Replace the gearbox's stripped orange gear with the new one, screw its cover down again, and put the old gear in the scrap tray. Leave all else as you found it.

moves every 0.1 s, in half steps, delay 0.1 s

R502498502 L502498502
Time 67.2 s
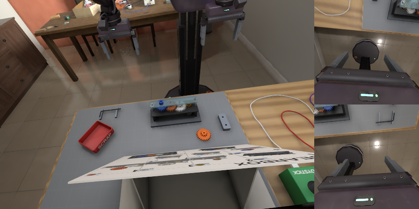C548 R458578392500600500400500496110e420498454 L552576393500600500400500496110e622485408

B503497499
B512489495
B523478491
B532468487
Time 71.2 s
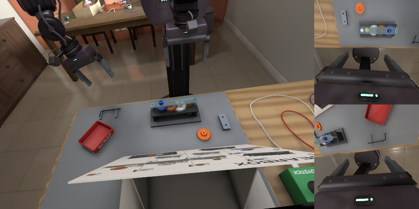C548 R438589368535593495407535507110e386521440 L518576364500600500400500504110e588485374

R560508486497488485500e503542468
R563506485497484487500e504534462
R565504485496482491500e506524452
R566500488495482493500e509520451
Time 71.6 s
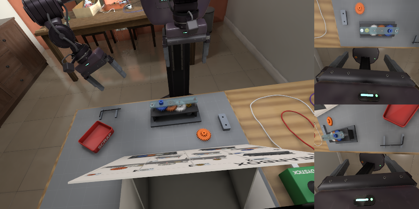C548 R451591365544590497410544496110e387528432 L518576364500600500400500504110e588485374

R564500489497480495500e511512449
R559500492497480497500e512502443
R553498491496480499500e514498446
R548498494496478501500e515494448
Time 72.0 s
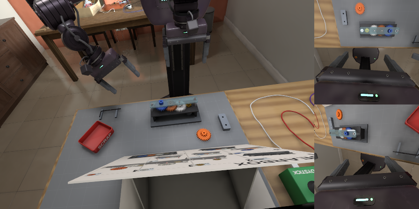C548 R464591362546589502413546481110e389529421 L518576364500600500400500504110e588485374

R542498495497478505500e518482445
R534498495496480509500e519476449
R526498495496480511500e519468449
R517498496495482513500e518464453
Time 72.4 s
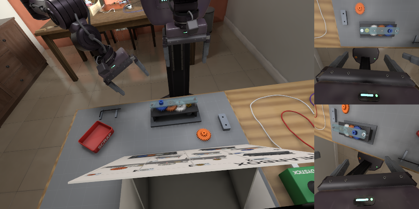C548 R471591361540591507415540466110e393524410 L518576364500600500400500504110e588485374

R508498493495484515500e521464459
R501500494495486515500e522456466
R493498492495486515500e520454472
R488494491494488517500e522456474
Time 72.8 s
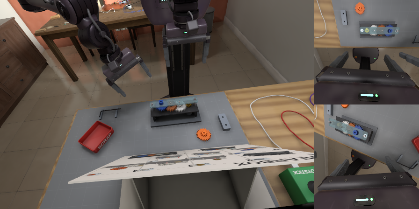C548 R471591358529595507416529455110e397515403 L518576364500600500400500504110e588485374

R484496490494490517500e521456478
R480494490494492517500e520454484
R476492489494494517500e521456486
R474492488496496518500e519460488
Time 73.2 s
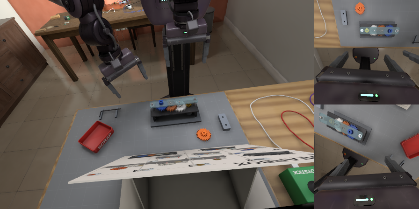C548 R467590356516599504416516448110e401505400 L518576364500600500400500504110e588485374

R473490490497498516500e519464490
R475490491495498513500e515466495
R477490491495498513500e513474495
R481492494496498511500e513474497
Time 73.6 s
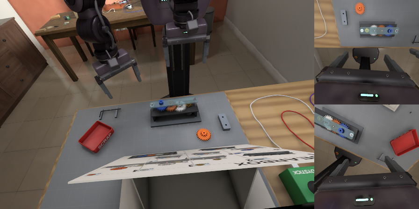C548 R461588353505600502416505447110e404498399 L518576364500600500400500504110e588485374

R483492494498498508500e511478498
R486492497499500506500e509486498
R492494498499500504500e505494497
Re505494497
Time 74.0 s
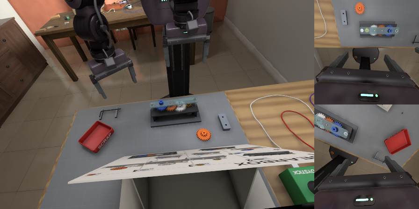C548 R457587352501600500416501446110e405494400 L518576364500600500400500504110e588485374

R502498502500500502500
hold
hold
hold
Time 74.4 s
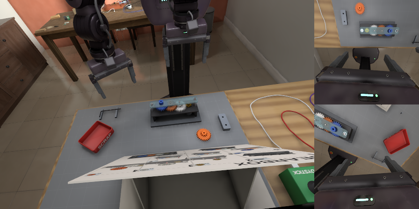C548 R457587352500600500416500446110e406494399 L518576364500600500400500504110e588485374

hold
hold
R503498505
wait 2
R521502498500504500460 L519508498500498500460e509494506
R544508493500508500460 L538518494500492500460e524490511
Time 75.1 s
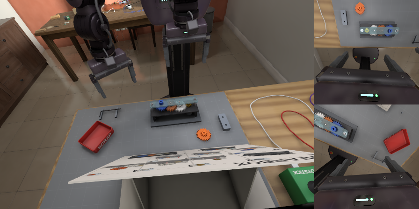C548 R459587352500600500415500447110e407494398 L519577363501600500400501504110e589484374

R572514489500516500460 L564530489500484502460e543504511
R589516484498524500500 L583540485500478502500
R593518485500526500500 L592546481500474500500
R585518487500522500460 L592546481500472500460
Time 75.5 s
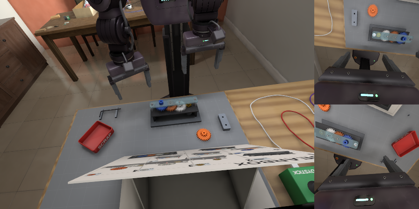C548 R476591349500600501408500461087e418495386 L535586360500600500401500488084e602487377

R559514490498514500460 L583542485500476500460
R536506495498508500460 L572536489498480500460
R514500501500504500460 L551524491498486500460
R502500502500500498470 L532514495500492500473e512502509
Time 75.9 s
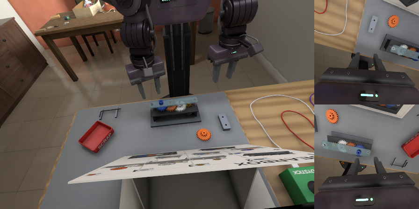C548 R486593347499600500405499468030e426496381 L551594356499600500404499473027e614493381

R498500502 L515506499500498498500e497490503
hold
L498498502
hold
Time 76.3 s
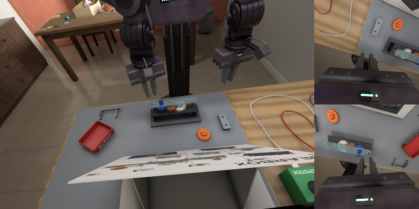C548 R485593347500600500405500468014e425496381 L553595356500600500404500472014e614492382

hold
hold
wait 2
R498498502 L499498504
hold
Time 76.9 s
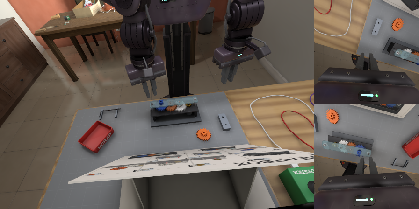C548 R485593347500600500405500468014e425496381 L553594356500600500404500472014e614492382

hold
hold
R496514499e507502495
R495528497
R495536495498500502500
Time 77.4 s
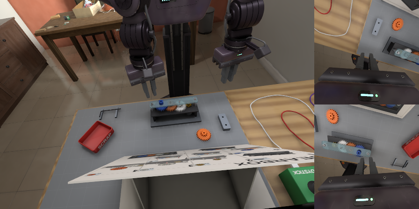C548 R485595346500600500405500468014e426497380 L553594356500600500404500472014e614492382

R493540494
R497532497
R498520502
R499508504500500500500
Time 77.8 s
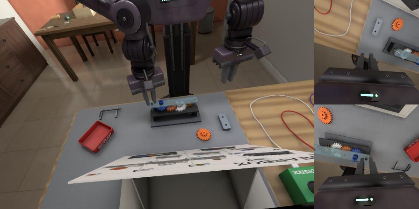C548 R484603345500600500405499468014e426501379 L553594356500600500404500472014e614492382

hold
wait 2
R500498502500500500486
hold
hold
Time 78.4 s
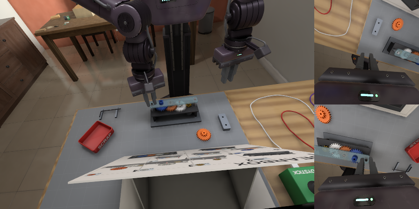C548 R484604345499600500405499468013e426501379 L553594356500600500404500472014e614492382

hold
hold
hold
R498500502500476500500
R500500502500432500500e513484499
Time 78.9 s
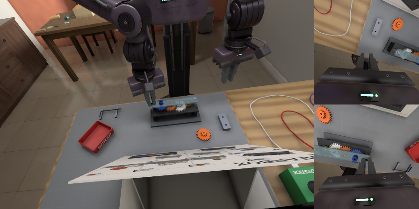C548 R484604345500600500406500466007e426501379 L553594356500600500404500472014e614492382

R500500502500400500500
R500500502500390500500e518476500
R500500502500390500500e511490498
R500500502500390500500
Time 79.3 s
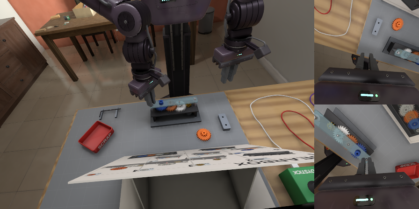C548 R484604345500600500453500412007e429496379 L553594356500600500404500472014e614492382

R500500502500390500500e507498497
R501500504500390500500e505504497
R501500504500390500500e503506497
R501500504500390500500e503504497
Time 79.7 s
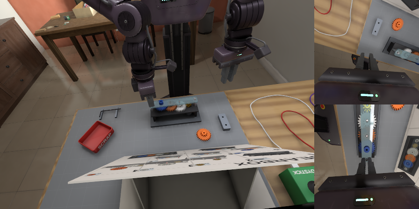C548 R484604345500600500534500406007e429496379 L553595356500600500404500472014e614492382

R501500504500390500500e503504497 L499498504
R501500506500388500500e503506497
R501500506502388500500e503506497
R499500506502390500500e505504497
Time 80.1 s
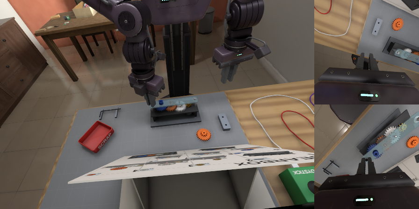C548 R484604345500600499593500463007e429496379 L553594356500600500404500472014e614492382

R499500506502390500500
R499500506500390500500e502502498
R499500506500390500500
R497500503502390500500e501508496
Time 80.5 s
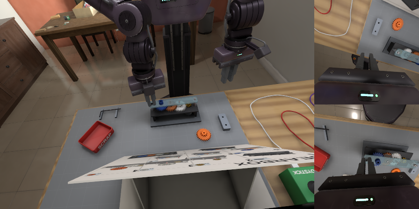C548 R484604345500600499590500544007e430495379 L553594356500600500404500472014e614492382

R497500503502390502500
R497500503500390502500e501508496
R495500503500390500500
R495500503502390500500e498506498
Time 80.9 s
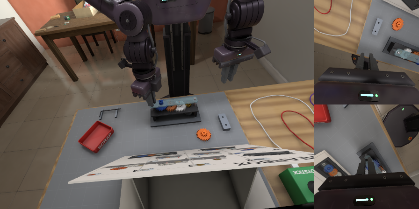C548 R484604345500600499528501596007e429495379 L553594356500600500404500472014e614492382

R496500501500390502500
R496500501500390502500e503506497
R496500501500390502500
R496500501500390500500
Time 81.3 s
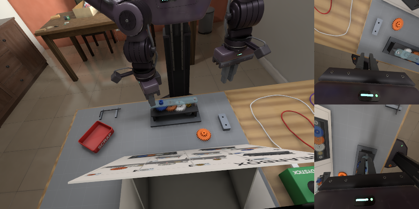C548 R484604345500600500447500585007e430495379 L553594356500600500404500472014e614492382

R496500499500416500500
R496500499500460502500
hold
hold
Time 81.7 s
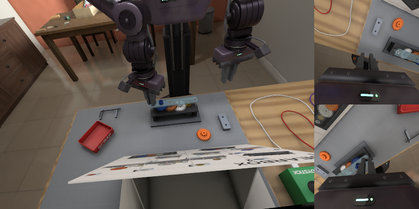C548 R484604345500600500413500549007e431493379 L553594356500600500404500472014e614492382

R496500499500502500515
R496500499500502500507
hold
hold
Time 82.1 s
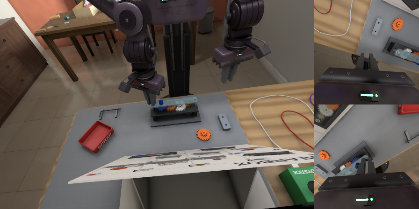C548 R484604345500600500413500549008e431493379 L553594356500600500404500472014e614492382

hold
hold
R502498502498508500500
R502498502498546500500
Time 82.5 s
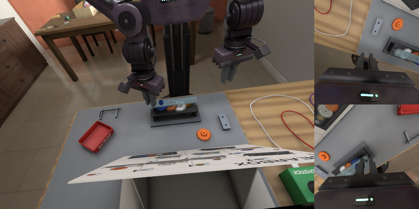C548 R484604345500600500414500550014e431493379 L552594356500600500404500472014e614492382

R500498502500588500500
R498498502500606500500
R498500502500610500500
R499500504500610500500
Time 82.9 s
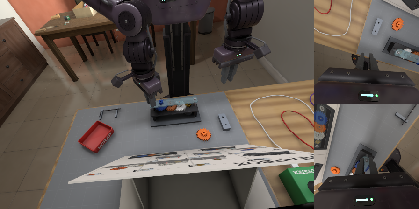C548 R484604345500600500461500592014e428499379 L553594356500600500404500472014e614492382

R501498504500610500500
R500498502498610500500e495520497
R500500502500612500500
R500500502500610500500
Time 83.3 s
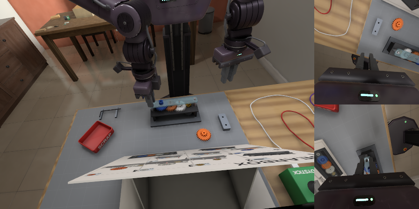C548 R484604345500600500542500591014e425503378 L553594356500600500404500472014e614492382

R500500502500610500500
R500498502498610500500
R500498502498610500500e502504498
R500500502500610500500e507494497
